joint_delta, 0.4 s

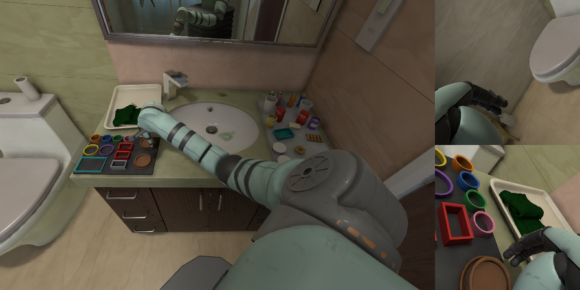R joints 39 20 -8 75 35 -83 49, 619 -260 41, 0 1 -100, 99 -17 0, 61, tips 13 3 105, 18 77 106, 4 76 105. L joints 120 77 -147 136 -164 69 -67, 399 328 137, 0 0 -100, -87 -50 0, 81, tips 13 10 103, 18 -89 104, 3 -90 105. Torso joints 275. Base. Head -46 45. Camera 98 -58 600, 42 -51 -75, -72 -69 7

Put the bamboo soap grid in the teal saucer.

R436535560638559386532491t500503500i500495500m500495500 L501500500501500501500500 B500500500
